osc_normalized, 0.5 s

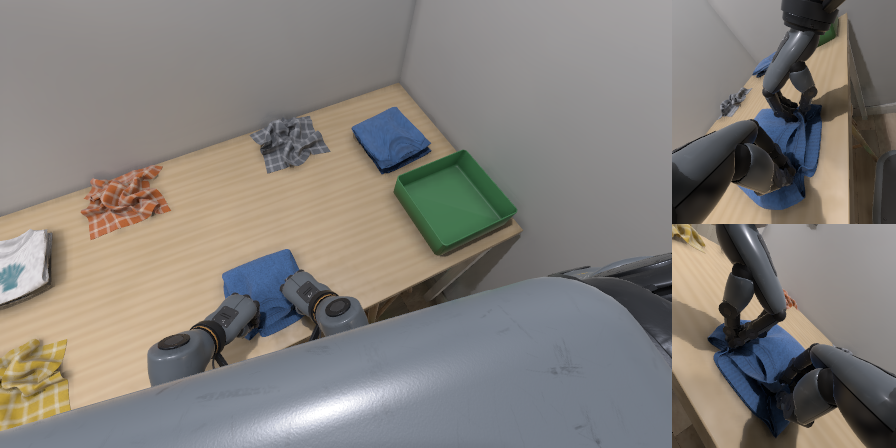R 295 20 18, 12 5 -99, 87 47 13, 0, tips 18 46 119, 25 62 123, 6 60 123, -14 61 121. L 272 130 21, 0 0 -100, -80 61 0, 0, tips 15 -42 124, 24 -48 124, 6 -47 124, -13 -48 121. Base. Camera 110 -17 721, 44 -12 -89, -26 -96 0

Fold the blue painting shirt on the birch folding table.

[0.014, 0.006, 0.001, 0.000, 0.000, 0.000, 1.00, 0.004, 0.028, -0.008, -0.001, -0.022, -0.001, 0.000, -0.012, 0.002, 0.002, -0.008, 0.000, 0.000, 0.000, 0.000, 0.000, 0.000, 0.000, 1.00, 0.000, 0.000, 0.000, 0.000, 0.000, 0.000, 0.000, 0.000, 0.000, 0.000, 0.000, 0.000, 0.000, 0.000, 0.000]
